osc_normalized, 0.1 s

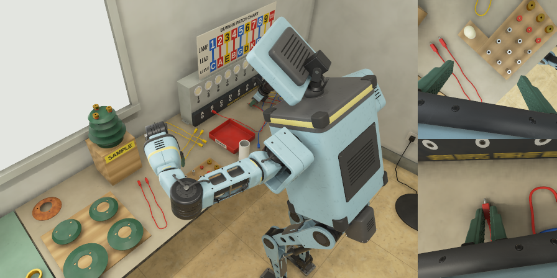R 632 -302 17, 48 14 -87, 27 -96 0, 11. L 440 434 207, 12 -20 -97, -85 -53 1, 110. Base. Camera -359 894 1163, 56 -48 -68, -67 -74 -3

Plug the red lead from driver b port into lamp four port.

[0.001, 0.001, 0.070, 0.000, 0.000, 0.000, 1.00, 0.000, 0.000, 0.000, 0.000, 0.000, 0.000, -1.00, 0.000, 0.000, 0.000]
